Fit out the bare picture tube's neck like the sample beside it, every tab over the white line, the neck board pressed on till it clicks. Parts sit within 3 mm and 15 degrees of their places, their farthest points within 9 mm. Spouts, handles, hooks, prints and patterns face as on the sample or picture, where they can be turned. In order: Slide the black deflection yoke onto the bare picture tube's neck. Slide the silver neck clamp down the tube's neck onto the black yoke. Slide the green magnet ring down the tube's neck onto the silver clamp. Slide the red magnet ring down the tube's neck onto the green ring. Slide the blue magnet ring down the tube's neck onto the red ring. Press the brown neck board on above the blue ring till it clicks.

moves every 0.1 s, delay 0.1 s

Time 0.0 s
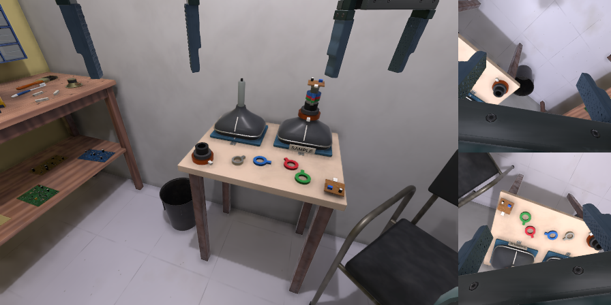C535 R555524336499600501403500474110e599488277 L476520319501600500404501474110e434480258 E485535

hold
R500497500 L500497500
R500490500e500491500 L500490500e500491500
R500482500e500482500 L500482500e500482500
R500476500e499477500 L500476500e500477500
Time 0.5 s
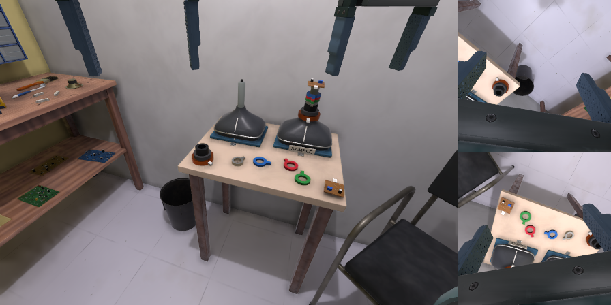C535 R555524336499600501403500474110e599489277 L476519319501600500404501474110e434481258 E485535

R500475500e499477500 L500475500e501478500
R500476500e499478500 L500476500e501479500
R500482500e501480500 L500481500e500480500
R500490500e502484500 L500490500e498483500
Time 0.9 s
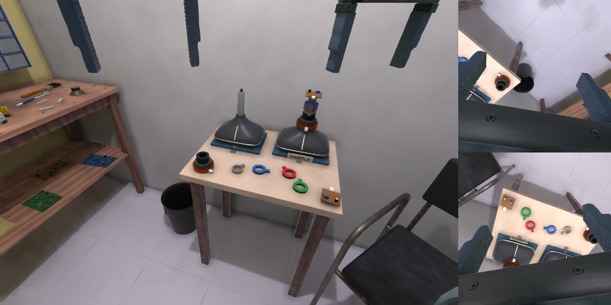C535 R555523336499600501403500474110e598488277 L476518319501600500404501474110e435481258 E485535

hold
hold
hold
hold
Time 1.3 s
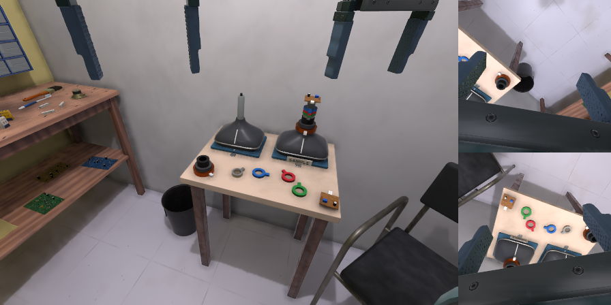C535 R555525336500600501403500475110e599487277 L476520319501600500404501474110e434480258 E485535

hold
B503500497
B509499488
B519498476
B528497465
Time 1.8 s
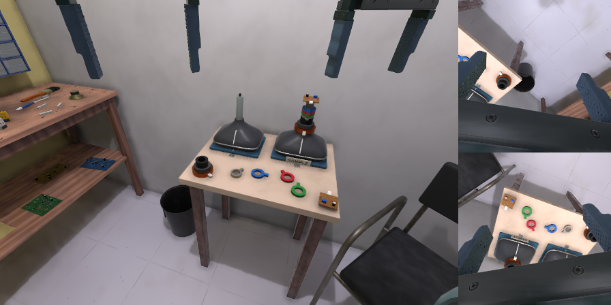C535 R555524336500600501403500474110e599487278 L476520319501600500404501474110e434480259 E485535

B537496454
B544494445
B551493436
B556492430
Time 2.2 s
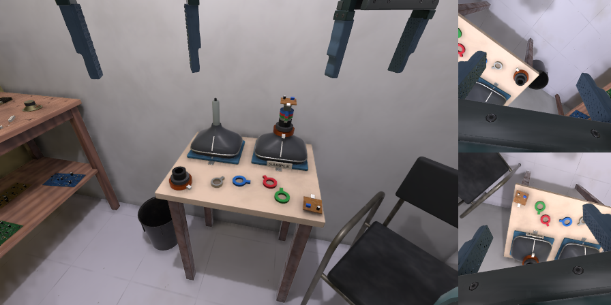C535 R555524336500600501403500474110e600487278 L476520319501600500404501474110e435480263 E485535

B560491425
B562491422
B562490421
B561490421
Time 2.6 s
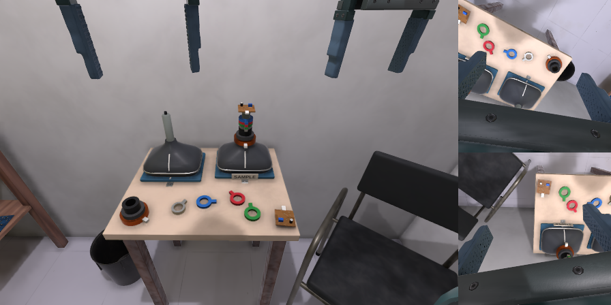C535 R555524336499600501403500474110e599487277 L476520319501600500404501474110e434480258 E485535

B559491424
B556492429
B552493435
B546494442
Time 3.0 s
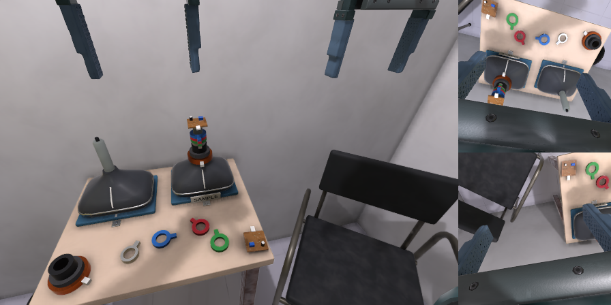C535 R555524336499600501403499474110e599487277 L476520319501600500404501474110e434480258 E485535

B538495452
B530496462
B521498473
B511499485
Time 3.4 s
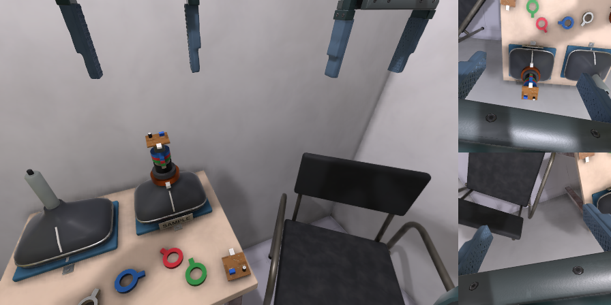C535 R555524336499600500403499474110e599487277 L476520319501600500404501474110e434480258 E485535

hold
hold
hold
hold
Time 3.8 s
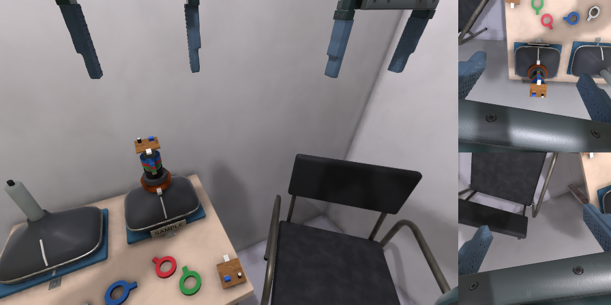C535 R555524336499600501403500474110e599487277 L476520319501600500404501474110e434480258 E485535

hold
hold
E501500
E516504
E544511
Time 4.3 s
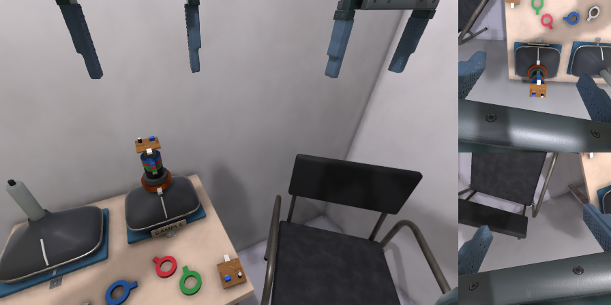C535 R555524336499600501403500475110e599487277 L476520319501600500404501474110e434480258 E486535

E578519
E604525
E614527
E604525
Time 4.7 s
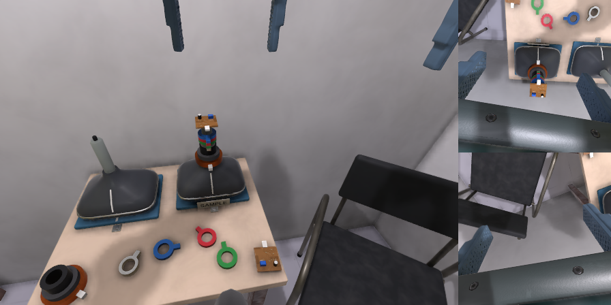C540 R587523314500600501400500507110e610486244 L507518323501600500400501506110e448478279 E504540

E576518
hold
hold
hold
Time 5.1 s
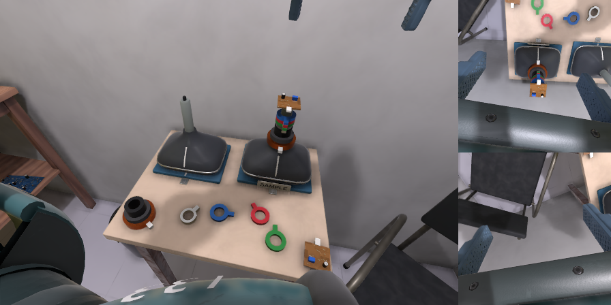C544 R610521284500600501407500537110e610484211 L537516318501600500407501537110e467477294 E522544

hold
hold
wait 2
L493507501500498500462
L484516501500495500500
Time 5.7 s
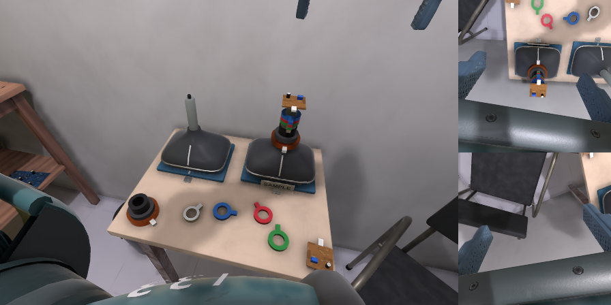C544 R611521283500600501408500539110e610484209 L538516318501600500407501538110e468477294 E523544

L474526503500487500500
L467533503500478500500e462503511
L463538503500473500500e457510518
L461540504500471500500e457514520
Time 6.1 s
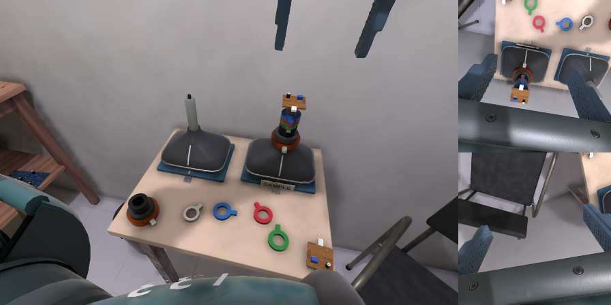C544 R611521283500600501408500539110e610484210 L530525318501600500403501525086e456476297 E523544

L461539504500470500500e459516517
L461539503499470500500e461518514
L461540503499471500500e462521512
L461540504500471501500e462524512
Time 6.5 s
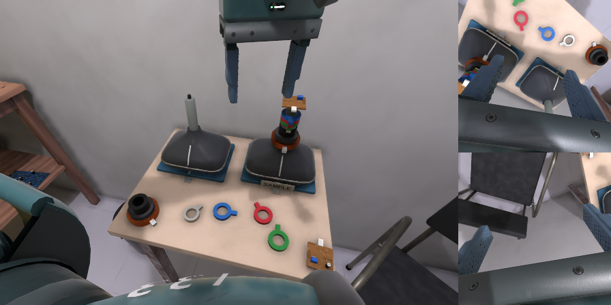C544 R611521283500600501408500539110e610484209 L511544320501600500403501476072e438483304 E523544

L461540504500471501500e463526510
L461539504500471500500e463529508
L461539503500470500500e462533507
L462539503500470500500e462540507
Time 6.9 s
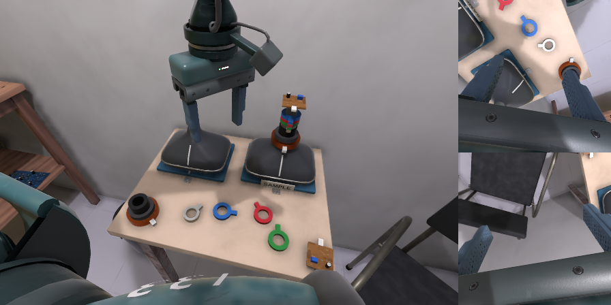C544 R611521283500600501408500539110e610484210 L495561322501600500421500438072e421494308 E523544

L462540503500471501500e462547505
L462540504500471501500e462551500
L461539504500471500500e463548491
L461539504500471500500e466546485
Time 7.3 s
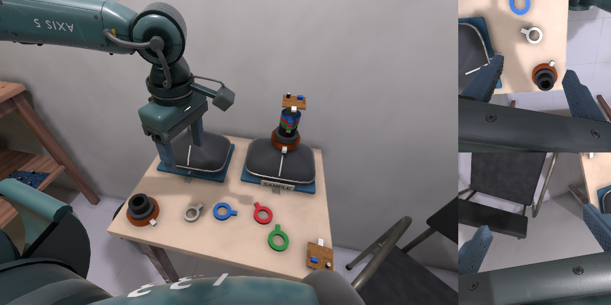C544 R611521283500600501408500539110e610484209 L480576323500600500450500413072e405514310 E523544

L462540504500471501500e468544481
L462540504500470501500e471538476
L461539504500470500500
L462539503500471500500
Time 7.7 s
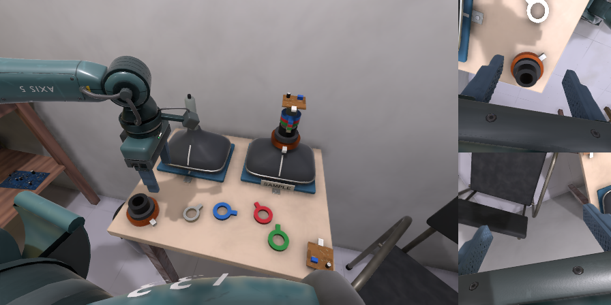C544 R611521283500600501408500539110e610484209 L461595325500600500498500400072e391532301 E523544

L463538503500473501500
L467534503501475501500
L474526503501481500500
L483517502500487500500
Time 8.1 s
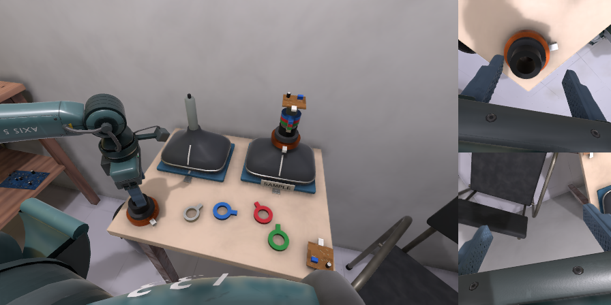C544 R611520283500600501408500539110e610484210 L446611326500600500538500407072e382542289 E523544

L492508501
L498503501500498501500
hold
L500500500
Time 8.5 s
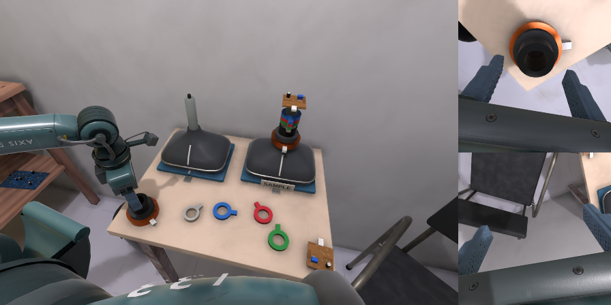C544 R611520283500600501408500539110e610484210 L441616326500600500549500413072e381544286 E523544

hold
hold
L501505500
L501511499
L501515499
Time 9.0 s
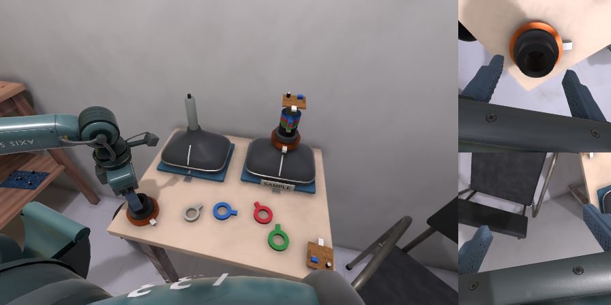C544 R611520283500600501408500539110e610484210 L441617326500600500549500413072e381543286 E523544

L501515499500500499500
L500513500
L500510500
hold
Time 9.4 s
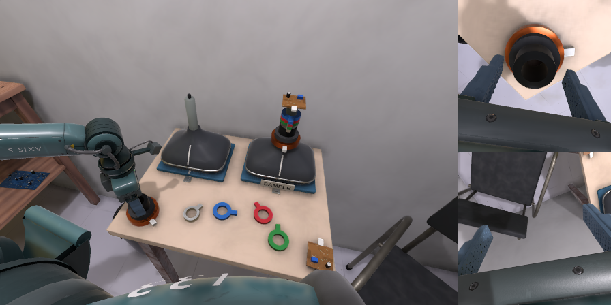C544 R611520283500600501408500539110e610484210 L441623326500600500549500413072e382543288 E523544

hold
L500500500
hold
L500500500500500500460
L500500500500500500460
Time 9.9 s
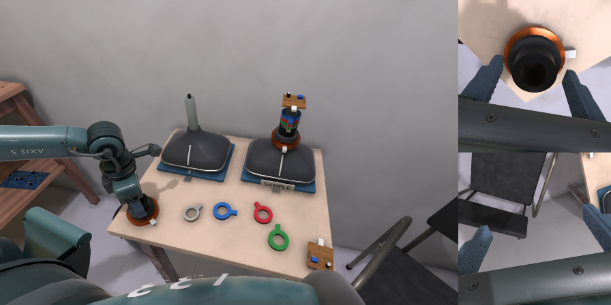C544 R611520283500600501408500539110e610484210 L442624326500600500549500413072e382543289 E523544

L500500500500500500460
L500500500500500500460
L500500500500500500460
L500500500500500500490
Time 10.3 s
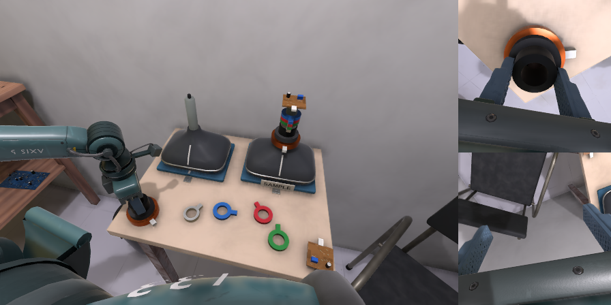C544 R611520283500600501408500539110e610484210 L442624326500600500549500413049e382543289 E523544

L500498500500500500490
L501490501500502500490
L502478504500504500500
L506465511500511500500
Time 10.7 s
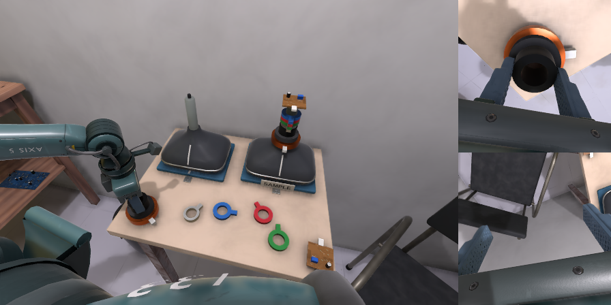C544 R611520283500600501408500539110e610484209 L442622326500600500547500412049e382543288 E523544

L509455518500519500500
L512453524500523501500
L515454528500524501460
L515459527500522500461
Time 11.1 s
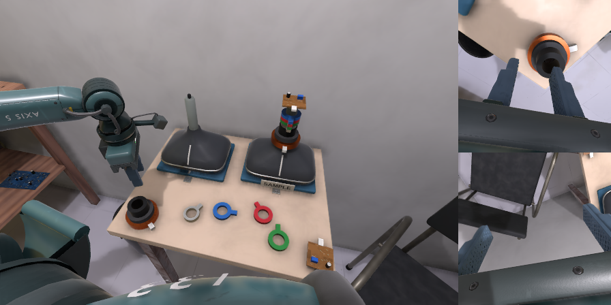C544 R611520283500600501408500539110e610484210 L446603335500600500521500402034e383540291 E523544

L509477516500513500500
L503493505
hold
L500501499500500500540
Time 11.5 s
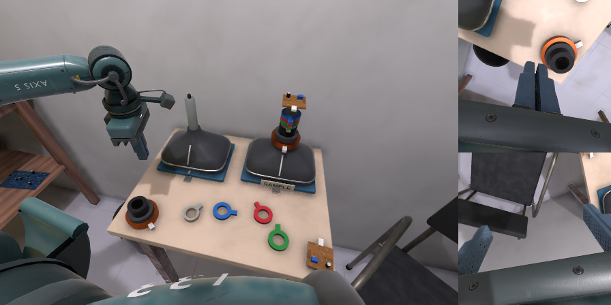C544 R611520283500600501408500539110e610484210 L449594340500600500505500400003e387536298 E523544

L498505494500499500540
L494512488500497500540
L490521480500490500540
L488529473500481500540
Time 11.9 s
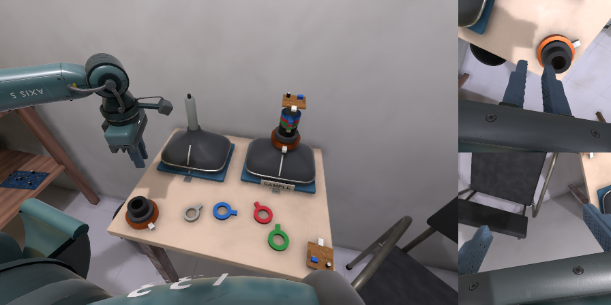C544 R611520283500600501408500539110e610484210 L447598337500600500508500400024e386537296 E523544

L488533472500477500540
L489533475500477500535
L492527481500482500500
L495519488500488500500
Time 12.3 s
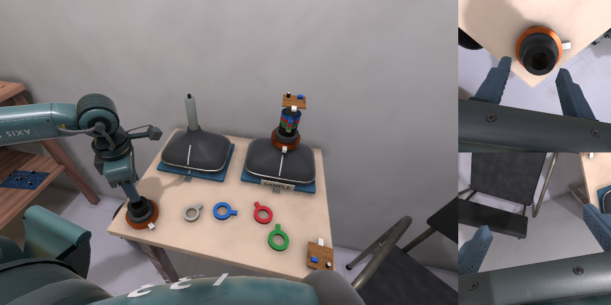C544 R611520283500600501408500539110e610484210 L443610327500600500536500407055e381543287 E523544

L498510495500494500500
hold
hold
hold
L500506500
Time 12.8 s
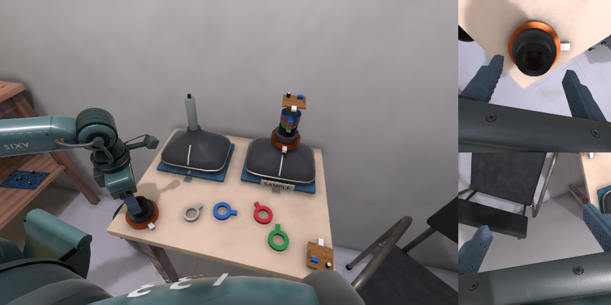C544 R611520283500600501408500539110e610484210 L442615324500600500547500412072e380544284 E523544

L500513500
L499516500
L500516501
L500514500
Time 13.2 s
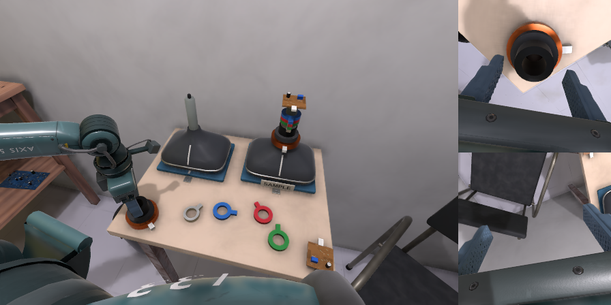C544 R611520283500600501408500539110e610484210 L442620324500600500547500411072e381543286 E523544

L500511500
hold
L500502500500500499500
L500500500
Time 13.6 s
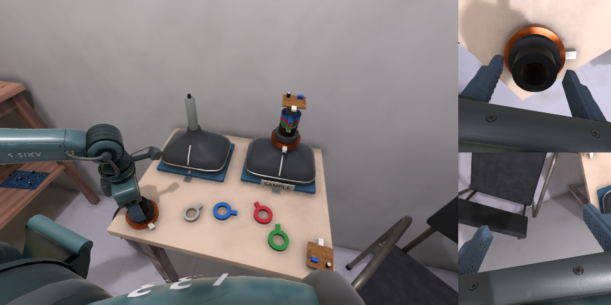C544 R611520283500600501408500539110e610484210 L442624324499600500547500412072e382543288 E523544

hold
L500500500500500500460
L500500500500500500460
L500500500500500500460
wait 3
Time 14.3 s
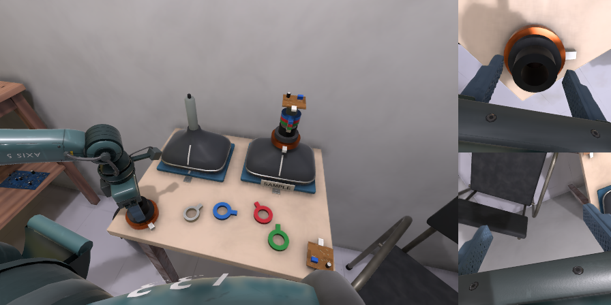C544 R611520283500600501408500539110e610484210 L442624324500600500547500412072e381543287 E523544

L500500500500500500460
L500500500500500500460
L500500500500500500460
L500500500500500500490
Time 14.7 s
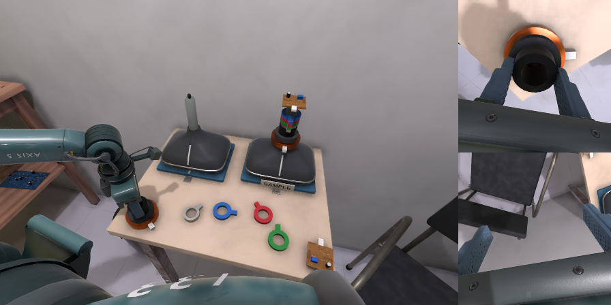C544 R611520283500600501408500539110e610484210 L442624324500600500547500412048e381543287 E523544

L500498500500500500490
L501491501500501500490
L502481503500502500500
L505470509500508500500
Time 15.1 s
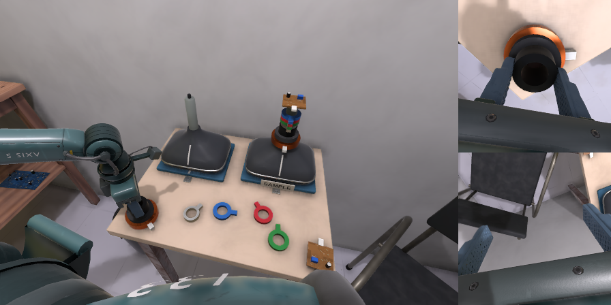C544 R611520283500600501408500539110e610484209 L442623324500600500546500411048e381543287 E523544

L508461515500514500500
L512457520501517500500
L514457523501519500500
L515458526500519501500
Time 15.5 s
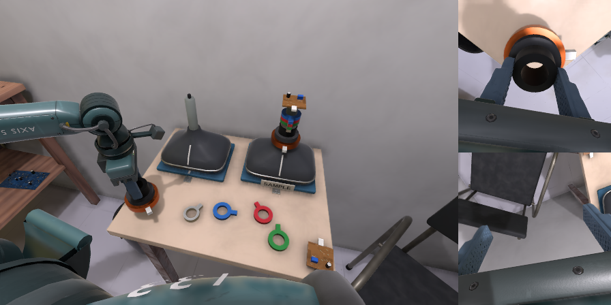C544 R611520283500600501408500539110e610484210 L445608329500600500530500405048e382542289 E523544

L516459528500519501500
L517460529500519500500
L517461529500519500500
L517462530500519500500
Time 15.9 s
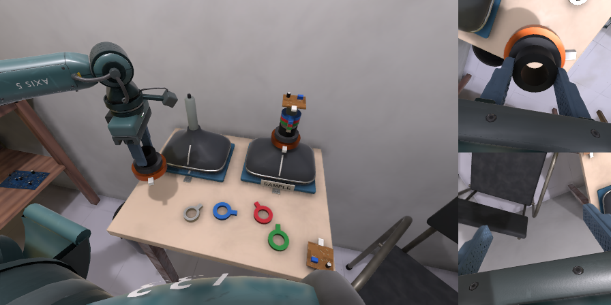C544 R611520283500600501408500539110e610484209 L451593339500600500505500400048e389536300 E523544

L518462531501519500500
L518463531501519500500e525480521
L517463530500519500500e526479519
L516464528500517500500
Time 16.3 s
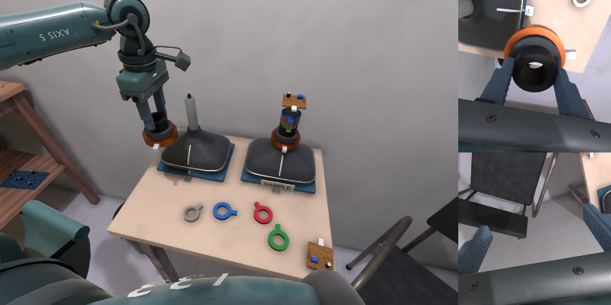C544 R611520283500600501408500539110e610484209 L459575354500600500473500404048e399528310 E523544

L514468524501516500500
L510475517501512500500
L506482510500508500500
L503490505500504500500
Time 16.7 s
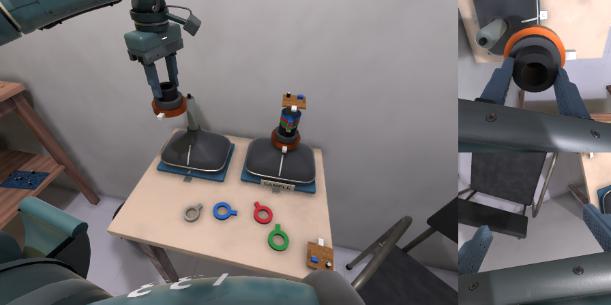C544 R611520283500600501408500539110e610484209 L465561364500600500452500412048e409522316 E523544

hold
hold
hold
L505499509
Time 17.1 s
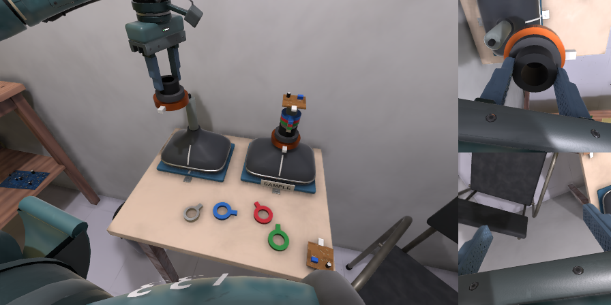C544 R611520283500600501408500539110e610484209 L465559365500600500449500414048e411521317 E523544

L510498518
L515498526500499500500
L516499528
L514504524
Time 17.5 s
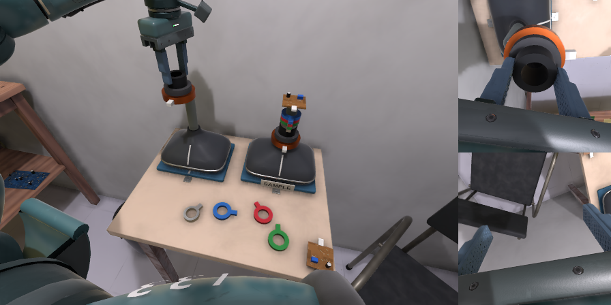C544 R611520283500600501408500539110e610484209 L470559374500600500450500414048e417520320 E523544

L510509518
L505514510
L501516503
L500515499
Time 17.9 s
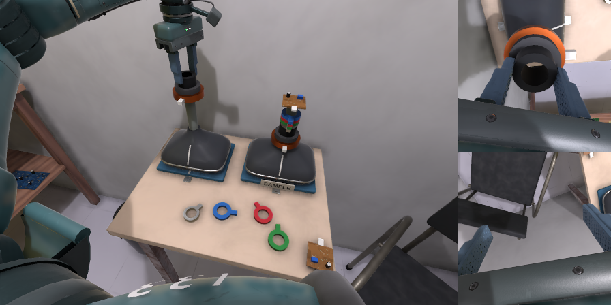C544 R611520283500600501408500539110e610484209 L473562380500600500450500414048e425521324 E523544

L500513499e498502500
L500513500
L500515500
L500522499
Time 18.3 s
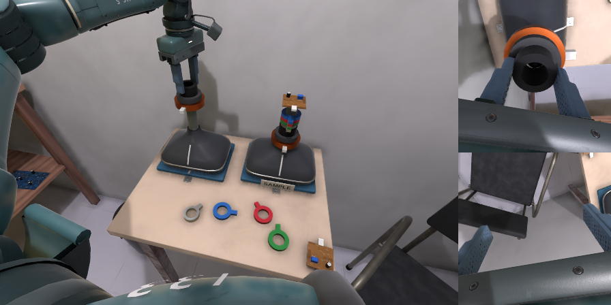C544 R611520283500600501408500539110e610484209 L473570380500600500450500413048e424523324 E523544

L500529499
L500534500
L500534500
L500530499
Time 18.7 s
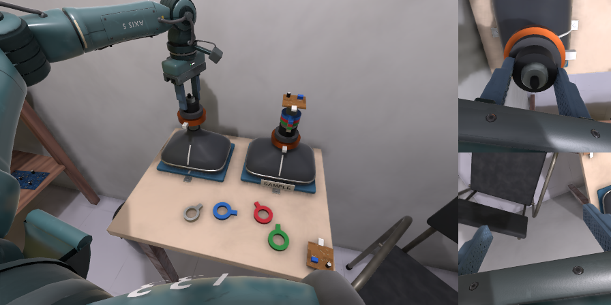C544 R611520283500600501408500539110e610484209 L474583380500600500450500413048e423528325 E523544

L500525499
L500518500
L500512500
hold
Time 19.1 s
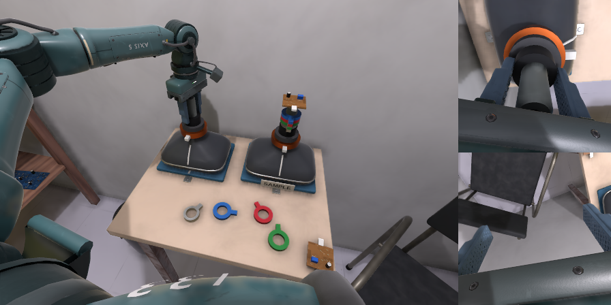C544 R611520283500600501408500539110e610484209 L473593380500600500450500413048e422532325 E523544

L500501499
hold
hold
L499502500500500500524
hold
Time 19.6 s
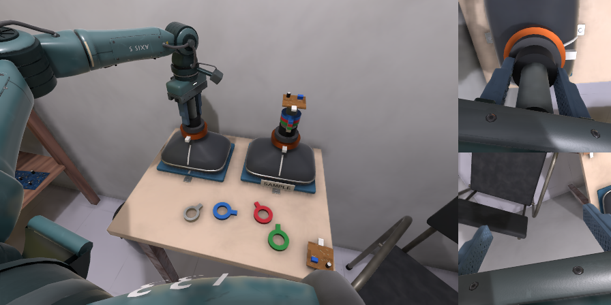C544 R611520283500600501408500539110e610484210 L473594380500600500450500413050e422533326 E523544

L500500500
hold
hold
L500500500
L500495500500499500500
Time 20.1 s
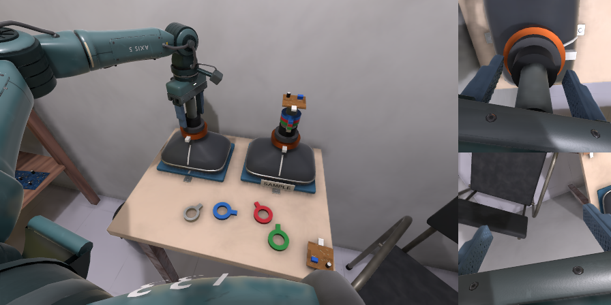C544 R611520283500600501408500539110e610484210 L473594380500600500450500413072e422533326 E523544

L500486500
L500473499500494500500e500486498
L500461498500486500500
L501453493500481500500
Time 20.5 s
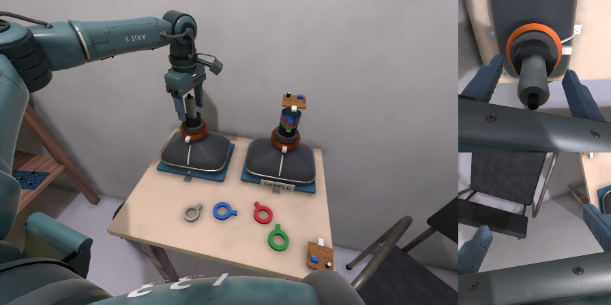C544 R611520283500600501408500539110e610484210 L473586380500600500456500410072e422530325 E523544

L501451486500479500500
L500463475500478500500
L500484463500477500500
L501507457500477500500
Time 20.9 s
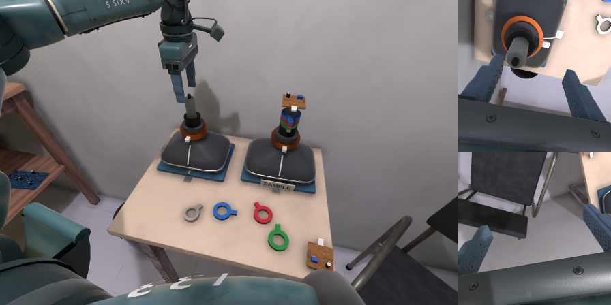C544 R611520283500600501408500539110e610484210 L474569372500600500486501401072e419523322 E523544

L501524457500478500500
L501536461499478500500e483509492
L501541465499477500500e485510493
L501542467499477500500e487511494
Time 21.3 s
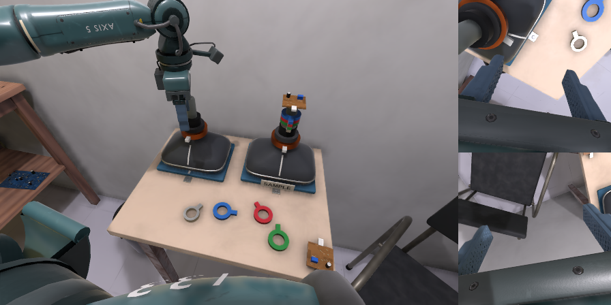C544 R611520283500600501408500539110e610484210 L474580354500600500519501402072e410525318 E523544

L501543468500478499500
L501544469500478499500
L501545471499477500500
L501545472499477500500
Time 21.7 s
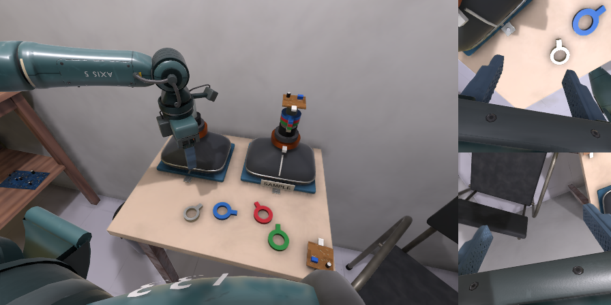C544 R611520283500600501408500539110e610484210 L475598341500600500550500413072e405531316 E523544

L501545472500478500500
L501543473500479500500e502513503
L501541475500480500500e503513504
L500535480500483499500e504512503
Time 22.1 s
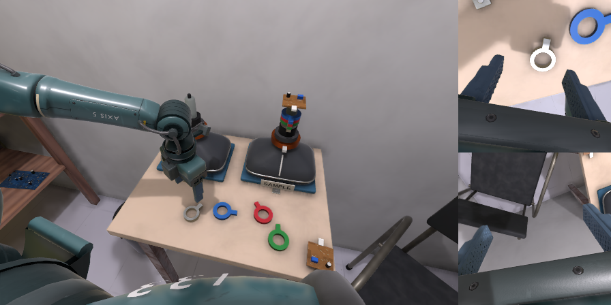C544 R611520283500600501408500539110e610484210 L475617330500600500575500433072e406537317 E523544

L500525486500487499500
L500514492500492500500
hold
hold
